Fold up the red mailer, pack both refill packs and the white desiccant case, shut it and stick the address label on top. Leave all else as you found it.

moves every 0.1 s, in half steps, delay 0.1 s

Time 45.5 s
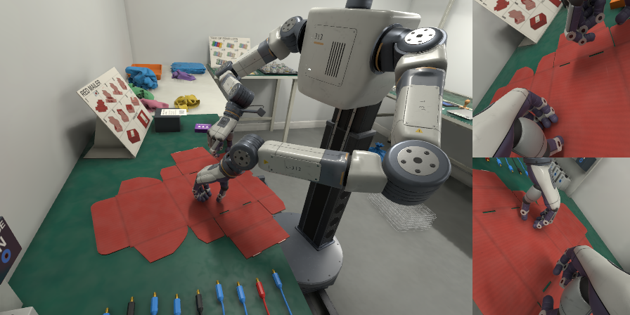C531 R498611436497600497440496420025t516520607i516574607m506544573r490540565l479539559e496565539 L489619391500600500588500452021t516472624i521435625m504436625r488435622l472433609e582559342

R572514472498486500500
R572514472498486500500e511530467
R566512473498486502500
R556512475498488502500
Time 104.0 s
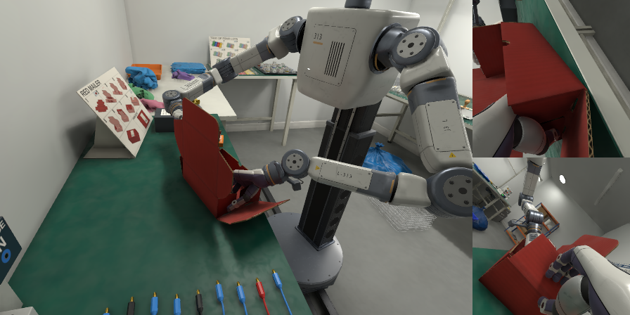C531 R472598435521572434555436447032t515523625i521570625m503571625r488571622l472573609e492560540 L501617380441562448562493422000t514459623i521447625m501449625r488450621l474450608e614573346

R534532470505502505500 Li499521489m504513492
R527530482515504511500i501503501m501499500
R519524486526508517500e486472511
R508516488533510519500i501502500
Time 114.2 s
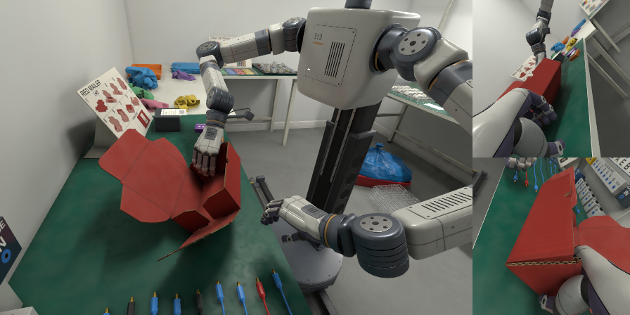C531 R487614413500600500474500403021t515529624i521564625m504564625r487565621l472567609e477543515 L531603349464589529547543423033t515477625i521430625m504429625r488429622l473428609e630545332

R500566502m501499500r500499500
R495554505t500506499
R493552508t500506499i501504502m500501501r500500501l493503502
Rt500509498i501502501m499500500l492503502
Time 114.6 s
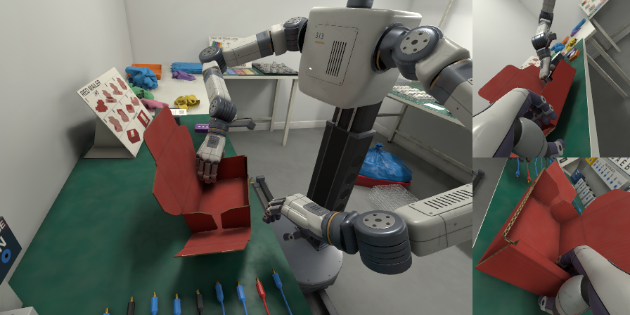C531 R489617412497600497475496403022t515526625i520561624m505564625r487566621l481564607e478546515 L532603349464589528546543423033t515477625i521430625m504429625r488429622l473428609e630545332

Rt501513497i501500501m499499500r500498500l491502502
Rt501516496i501499500m500498499r500497499l490501501
L493504495
Rt501515496
Rt501516496 L489504494
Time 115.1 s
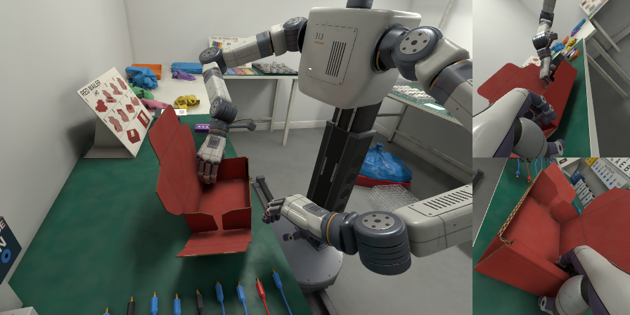C531 R489618412496600497475496403021t515526625i520561623m504563625r487565622l483563608e479547515 L532603349464589528546543423033t515477625i521430625m504429625r488429622l473428609e630545332

Rt501518495i501498500m500498499 L489504494
Rt502519495i501497500 L489504494
Rt502520495
Ri501496500r500497499
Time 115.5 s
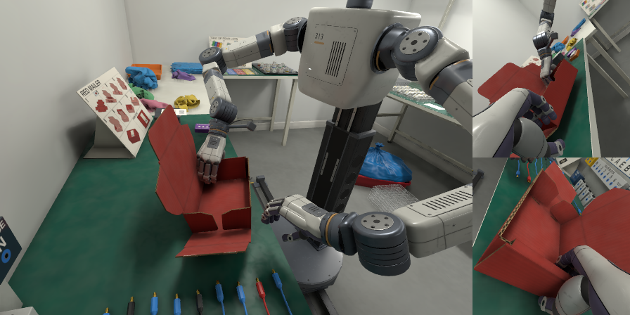C531 R489618412496600497475496403021t515526625i520561623m504563624r487565622l483563607e479547515 L531603349464589528546543423033t515477625i521430625m504429625r488429622l473428609e630546332

hold
R492542508t501516496i501497500r500498499l493501501 L493502495
R495526505505502495500t500506499i500499500m500499500r500499500l497500501 L496480493
R503510503502500500500t500499500i500501500m500501500r500501500l500501500 L497452488500502498500
R511502504502494502500t500497500i500503500m500503500r500503500l500503500 L482430481497506497500
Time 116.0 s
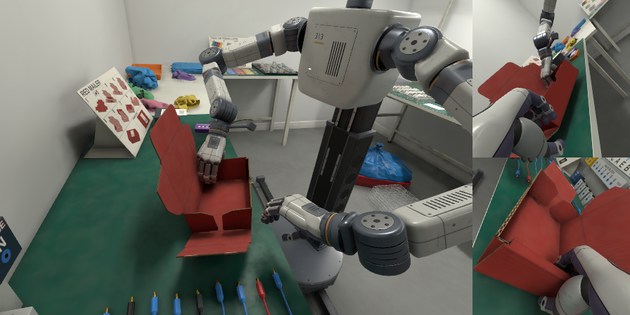C531 R489618412495600496475495403022t515526625i520561624m504563624r488565622l483563608e479548515 L531600348464589528546543423033t515477625i521430625m504429625r488429622l473428609e631544331

R520496506505488503500t500498500l498502500 L460424478495510495500
R526494507507482505500i500502500l501502500 L446434479493514495500
R530494506506480507500i500499500l499500500 L448452485493514495500
R531498503506480507500l502501499 L465476491493508495500
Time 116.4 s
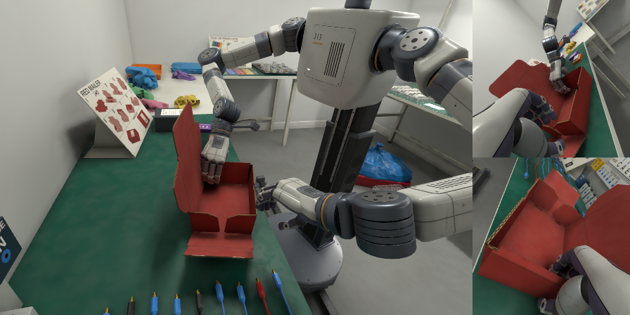C531 R492617413492600499483497402028t515522625i520564624m504566625r488568622l480565608e478546515 L524587344469591528542539418033t515477625i521430625m504429625r488429622l473428609e622543329

R533502503506480507500 L485490495
R529502504506482507500
R525502503503486505500i500497499l502500500
R515502503
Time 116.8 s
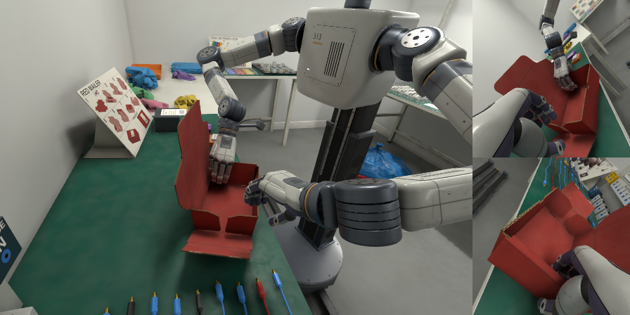C531 R497617414487599500494500400028t515522625i520564624m504566624r488568622l480566608e478546513 L521585343471592526541537416033t515477625i521430625m504429625r488429622l472428609e619543329

Rt500502499
hold
hold
hold
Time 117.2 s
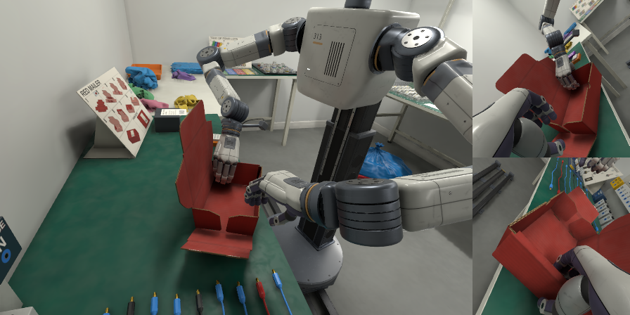C531 R499617414486599501497500400027t515523624i520563623m504566624r488568622l480565608e478546513 L521585343471592526541537416033t515477625i521430625m504429625r488429622l472428609e619543329

Rt500502500
Rt500505500i501503502m500501501r500495500l493500501
R500500500t501509498i501502501m500500501 L502500502
R500498502t501512498i501499500m500498500e497492497 L505500503
Rt500507498i500499499m500499499 L505500503
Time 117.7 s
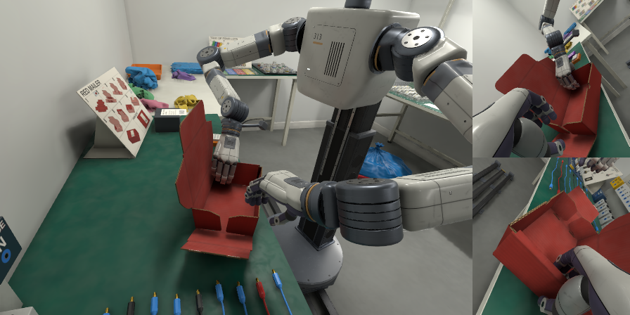C531 R499617414486599501497500400024t516527624i521566625m504566625r488564622l473565609e478545513 L521585343471592526541537416033t515477625i521430625m504429625r488429622l473428609e620543329

Rt500503500i500498500m500499500r500498500l499498500
Rt500501500r500498500 L502500502
Rt500500501i500498500
Rm500499500r500498500l500499500
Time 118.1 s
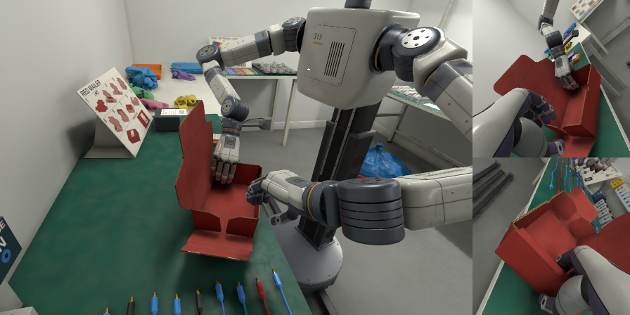C531 R499617414486599501497500400023t515528624i521566625m504565625r488562622l472564609e477545513 L522585344471592526541537416033t515477625i521430625m504429625r488429622l472428609e620543329

Rl500499500
Rt500501500i500499500 Lt500498500m500501500r500501500l500501500
R502502502500504502500t500505499i500495499m500499500 Lt500494500i500504500m500505500r500505500l500505500
R503502503500510502500t501512497i500490497m500497499
R504504507500514502500t501518494i499487496m500495498 Li500504500m500505500r500504500l500504500
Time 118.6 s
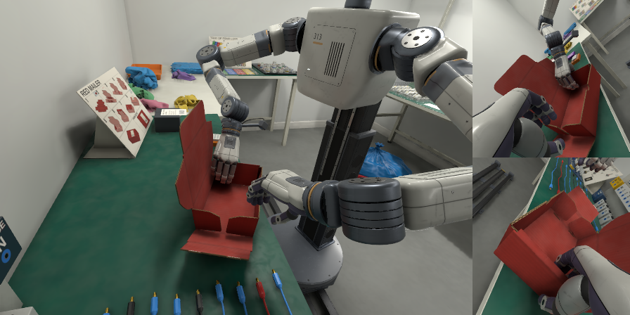C531 R499617415486599501495500400022t515528625i521565625m504564625r488561622l472563609e478546513 L522585344471592526541537416026t516473625i521432625m504432625r488432622l472431609e620543329

R502504508500516502500 Lt500498499i500501500m500501500
R501504506500512502500t502514496i499488497m500495499r500498500l500498500 Lt500491498i500503499m500502499
Rt503511497m500495499r500497499 Lt500496499i500501500
R497500503500500502500t504512497r500496499l500498500 Lt500492498i500504499m500503499
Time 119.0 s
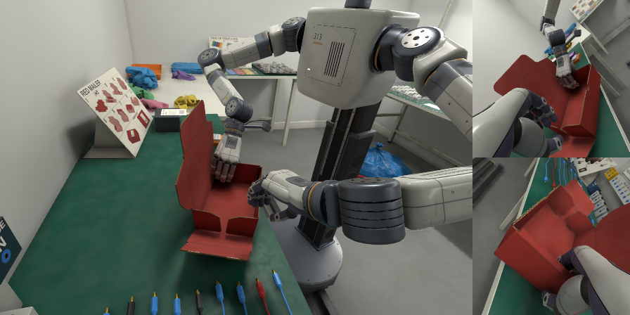C531 R500618416485599503487500401011t514535623i520560624m504560624r488560622l472561609e479548513 L522585344471592526541537416016t516467623i521435625m504436625r488435622l472433609e620543329

R491498504500496500500t504514496i500489496m500495499l500498500 Lt501488496i500507498m500504499
R478498511500488500500l500498500 Lt499506502i500500501m500499501
R467500517500482500500i500489496l500498500 Lt499510503
R456500522500474500500i500489496m501496498r500498499l500498500 L494500518500494498500e503492497
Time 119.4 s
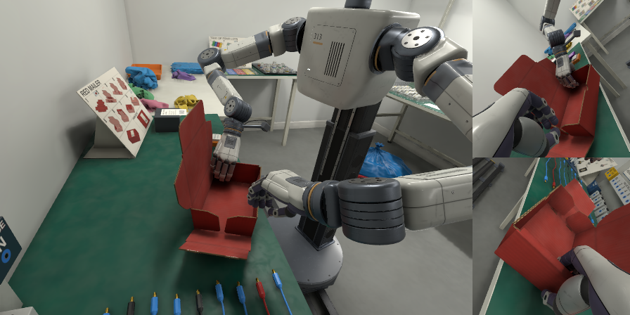C531 R497618417484599502492501400006t515537623i521558624m504558624r487558621l472559609e478545516 L522585344471592526541537416011t515464623i521438625m504437625r488435622l472433609e620543329

R448500524500470500500r500498499 L483500545498482492500e507488496
R442500525500464500500i499489496 L472500580497468484500i500499500e511484495
R440500525500462500500t503512496m500496499 L464500608493456479500
R442498523500464500500 L459500620493452479500
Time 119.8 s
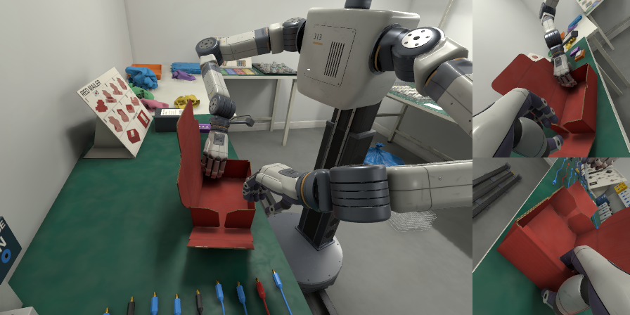C531 R487618422484599499513501401005t515537623i521557624m505557624r487556621l472557609e475533519 L518585354474594520555532423020t515470625i521436626m504436625r488435622l472433609e621540328

R447498520500468500500e488432482 L457500614494454481500
R450498515500472500500t503513496i499488495l500499500e493456487 L455504604496456482500
R452500513500472500500e499488504 L450512597494456481500
R455500512500472500500e503518516 L441524595494452481500
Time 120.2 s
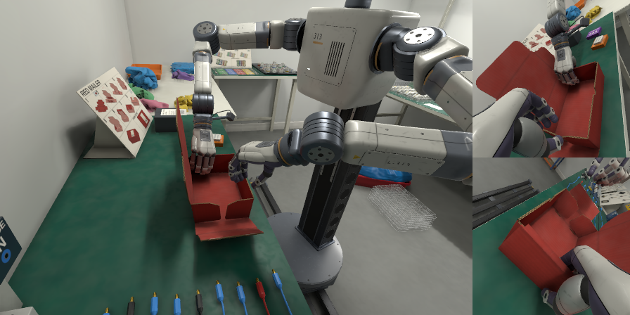C531 R478618425484599496531501405005t515537623i520557624m504556624r487556620l472557609e473524517 L512586372482598511577521439020t515471625i521436626m504436625r488435622l472433609e615539328

R463500510500474498500 L432528591493450479500
R471500508500480498500 L431530587494450481500
R483500506500486500500 L440528572494456483500
L455522555495464487500
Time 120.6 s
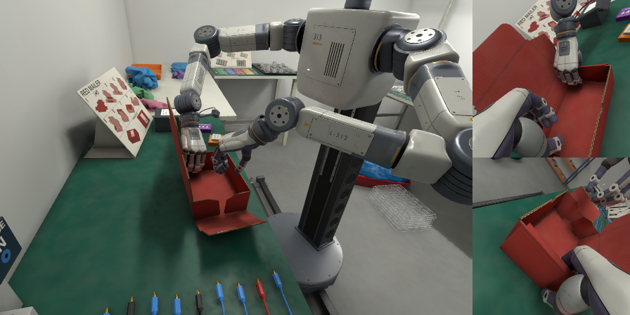C531 R470618427486599493547500412005t515537623i520557624m504556624r487556620l472556609e474530520 L499592392495600502595506469020t515471625i521436626m504436625r488435622l472433609e588550335

L476512530498480490500
L490506512499492496500
hold
hold
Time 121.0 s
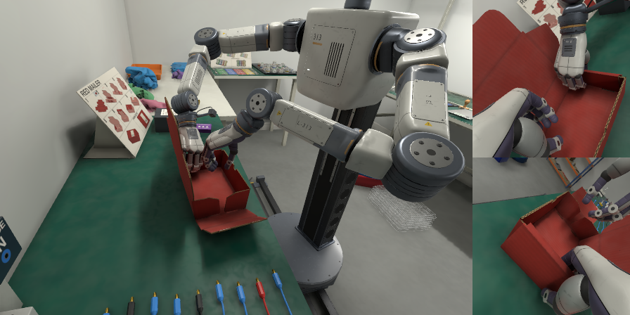C531 R469618427486599493549501413005t515537623i520557624m504556624r487556620l472556609e474530520 L494594397500600500598500481020t515471625i521436626m504436625r488435622l472433609e582553339

hold
hold
Rt503512496i500487495l500499500 L488524492500512500500
L478550484500522500500
